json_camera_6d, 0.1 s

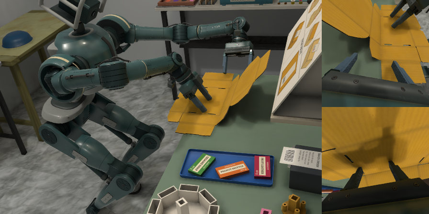R 174 -15 1425, 63 74 25, 33 -55 77, 74. L 322 -157 1557, -13 96 -23, -85 1 52, 99. Base. Camera 1529, -14 -83 -53
{"right": {"position": [0.174, -0.015, 1.425], "rotation": [-0.703, 0.399, 0.589, 0.332, -0.548, 0.768], "gripper": 0.074}, "left": {"position": [0.322, -0.157, 1.557], "rotation": [-0.505, -0.264, -0.822, -0.853, 0.008, 0.522], "gripper": 0.099}, "base": [0.000, 0.000, 0.000]}

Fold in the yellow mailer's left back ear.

{"right": {"position": [0.178, -0.004, 1.429], "rotation": [-0.795, 0.275, 0.541, 0.332, -0.550, 0.767], "gripper": 0.074}, "left": {"position": [0.331, -0.154, 1.558], "rotation": [-0.634, -0.204, -0.746, -0.766, 0.035, 0.641], "gripper": 0.059}, "base": [0.000, 0.000, 0.000]}
